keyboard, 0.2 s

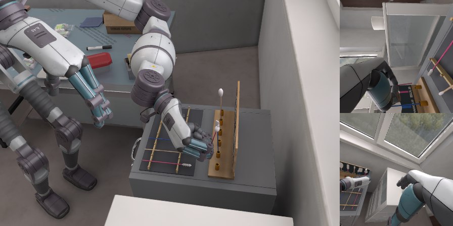R -207 381 442, 0 100 0, 82 0 -57, 119, tips 21 -14 152, 30 130 154, 6 130 155. L 76 649 526, 85 51 -12, 2 20 98, 0, tips 24 -47 133, 28 -66 135, 9 -55 84. Camera 1492, -5 69 72, 100 7 0

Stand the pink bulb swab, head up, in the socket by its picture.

L> d11 s2 k1 q1 l6
